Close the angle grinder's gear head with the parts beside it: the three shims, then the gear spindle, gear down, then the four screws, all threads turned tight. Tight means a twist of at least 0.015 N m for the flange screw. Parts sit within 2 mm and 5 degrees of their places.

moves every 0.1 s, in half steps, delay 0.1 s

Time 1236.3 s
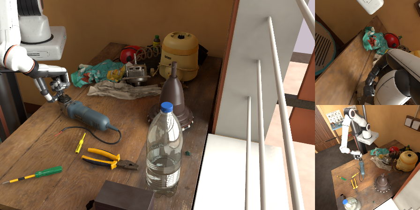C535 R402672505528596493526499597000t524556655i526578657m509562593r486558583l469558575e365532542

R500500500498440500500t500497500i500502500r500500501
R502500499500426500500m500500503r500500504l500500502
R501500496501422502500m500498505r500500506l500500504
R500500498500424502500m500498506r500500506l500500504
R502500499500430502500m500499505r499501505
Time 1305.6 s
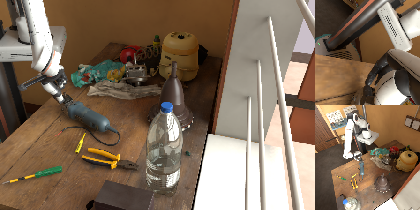C535 R403672505524596515449500586000t524556655i526578658m509562605r486557594l470555584e378540538

R497500505500562500500t501504497i501495497m500500496r500500496l500501497
R497498503498568500500t501506497i501495497m500500495l501501496
R499498504499568498500m500500495r500500496l501501496
R499498504499562498500t502507497m500500496r500500496l501501497
R500498502500538498500m500500496r500500496l501501497
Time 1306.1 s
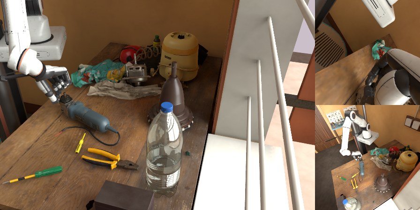C535 R402673505528596498507500600000t523555655i527577656m509562598r486557588l470557579e368535540

R501496502500512498500m500500496r499501496l500501497
Rm500500496r499501496l500501497
R500498500m500500496r500501496l500501497
Rt502504498i501496499
R502498500500498500500t501501499i500499499m500500501r500500501l500500501
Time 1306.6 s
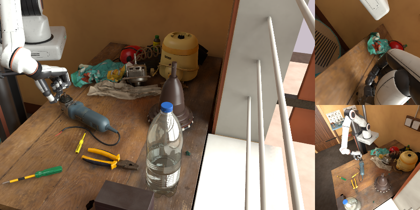C535 R402672504529596497513500599000t523556655i527577656m509562592r486558582l470559574e367534540

R504498501500492500500t500499500i500501500m500500503r500499503l500499502
R502498499500470500500t499498500
R502498499500446500500i500502500r500500501
R502500499500434500500
R500502498500432502500t500499500m500500503r500500502l500500502
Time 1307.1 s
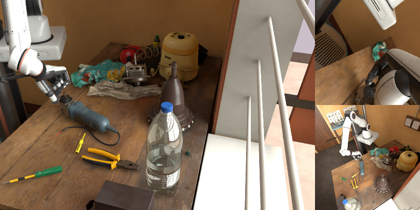C535 R403672505529595507478500598000t523554655i527579656m509562595r486557585l469558576e372538538

R500500498500432502500t501499500i499500500m500499506r500500503
R502500500500438502500i499500500m500500508l500499502
R502500500500460502500m500499505r500500503l500500502
Rm499500503r500500503l500500502
Rm499501502r500500503l500500502
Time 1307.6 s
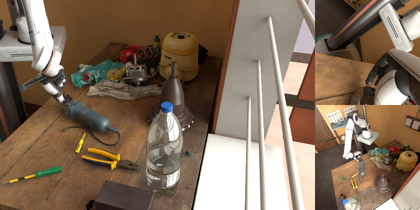C535 R403672505523596518439500580000t524553655i526580656m509561603r486557590l469557580e379540539

Rr499500503l500500502
Rt500503500i500498500m500501502r499500503l501498504
R500498502500502500500t501505500i501495500
R500498502500508500500m500500501
R497498503500528500500t500499500i500495500
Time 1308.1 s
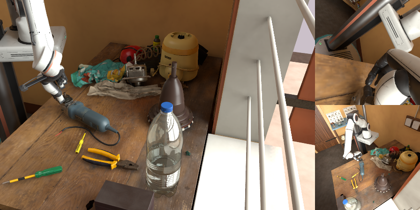C535 R403672505523596517442500581000t524556655i526578657m509562605r486557593l470555584e379540539

R497500505500550500500t500502498i500498498m500500499
R499500504500560500500t501505497i501497497m500500496r500501497l501501497
R499498504500562500500t502507497i501496497m500500495r500500496l501501496
R499498504498564500500m500500495r500500496
R499498504499560498500m500500495r500500496l501501496
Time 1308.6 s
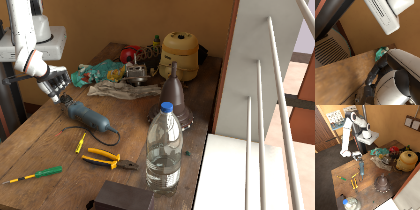C535 R403672505528596502492500600000t523556655i527578656m509562600r486557590l470556581e370536539

R499498504500536498500m500500496r500500496
R500498502500512498500m500500496r500501496l500501497
Rt502506497m500500496r500501496l500501497
Rt502504498i500497499m500500496r500501496l500501497
R502498500t501502498i500498499
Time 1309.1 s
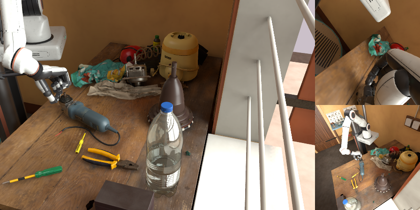C535 R402672505529596498509500600000t523556655i526578656m509562593r486558583l469558575e367535540

R502498500500498500500t500501500i500499500m500500501r500500501l500500501
R504498501500492500500t499499500i500501500m500500503r500499503
R502498499500472500500l500499502
R502498499500450500500t500497500i500502500r500500501
R502500499500438500500t500498500
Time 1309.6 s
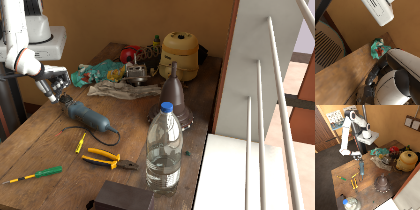C535 R403672504529596504488500599000t523555655i526579657m509562595r486557585l469557577e370537539

R502502499500436502500m500500502r500500501l501500501
R502500499500434502500t501500500m500500503r500500503l501498503
R502500500500440502500m500502505l501498504
R500500500500464502500m500502505r500500503l501498504
R500500500500486502500m500500503r500500503l500500503
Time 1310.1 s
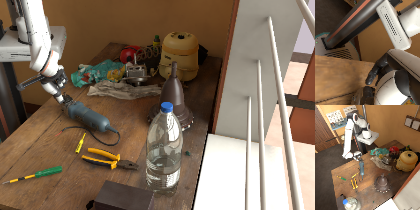C535 R403672505524596517440500580000t524554655i526580657m509563600r486557589l470555581e379540539

Rm499500503r500500503l500500503
Rm499500503r500500503
Rt500503500i500497500m500499504r500500503l500500502
R499498504500502500500t500505500i500495500
R499498504500508500500i500495500
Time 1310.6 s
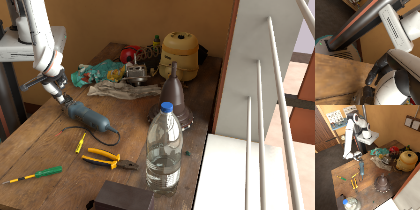C535 R403672505523596518440500580000t524556655i526578657m509562605r486557594l470555585e380540539

R497500503500528500500t500500499i500499499
R499500504500550500500t501503497i501497497m500500498r499501498l501501499
R499500504500560500500t501505497i501495497m500499495r500500496l501501496
R499498504498564500500t501506497i501495497r500500496
R499498504499564498500m500500495r500500496l501501496
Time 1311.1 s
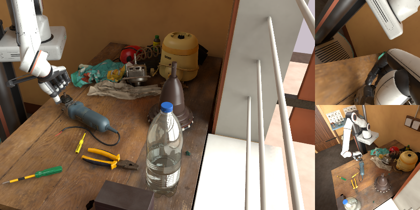C535 R403672505527596506481500598000t523555655i527577656m509561601r486557590l470556581e372537539

R499498504499558498500t502506497m500500495r500500496l501501496
R500498502500536498500m500500496r500500496
R500496502500512498500m500500496r500501496l500501497
Rm500500496r500501496l500501497
Rt502504498i500497499m500500496r500501496l500501497
